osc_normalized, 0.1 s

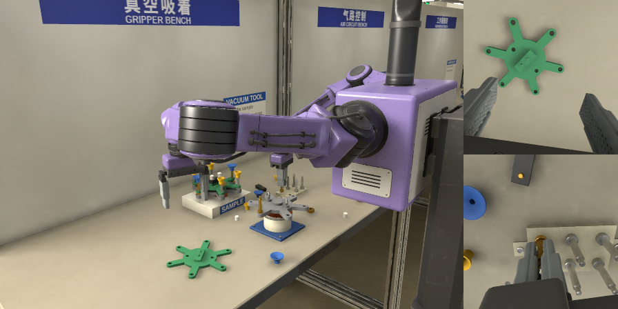R 533 -227 52, 0 0 -100, 10 -100 0, 8. L 449 336 197, 0 0 -100, 40 92 0, 94. Base. Camera -254 926 585, 64 -71 -29, -75 -67 -3

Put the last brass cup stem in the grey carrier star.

[-0.047, 0.051, 0.092, 0.000, 0.000, 0.000, 1.00, 0.000, 0.000, 0.000, 0.000, 0.000, 0.000, -1.00, 0.000, 0.000, 0.000]
